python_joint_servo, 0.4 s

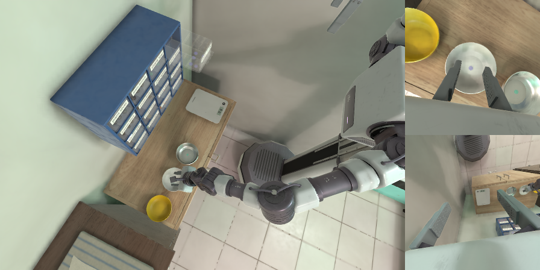R joints 170 6 -129 89 -84 78 146, 366 -92 1454, 0 0 -100, 0 100 0, 104. L joints 74 43 -115 57 -23 -9 -62, 692 434 856, 57 10 -82, 16 -99 0, 46. Torso joints 825. Camera 576 525 1808, 6 -35 -93, -94 -33 6
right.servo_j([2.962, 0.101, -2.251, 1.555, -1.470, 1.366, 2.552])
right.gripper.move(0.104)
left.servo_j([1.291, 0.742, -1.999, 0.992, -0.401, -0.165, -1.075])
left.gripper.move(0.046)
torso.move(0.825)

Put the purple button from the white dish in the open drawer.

right.servo_j([2.963, 0.101, -2.248, 1.556, -1.470, 1.366, 2.554])
left.servo_j([1.190, 0.620, -1.993, 0.729, -0.340, -0.044, -1.097])
left.gripper.move(0.021)
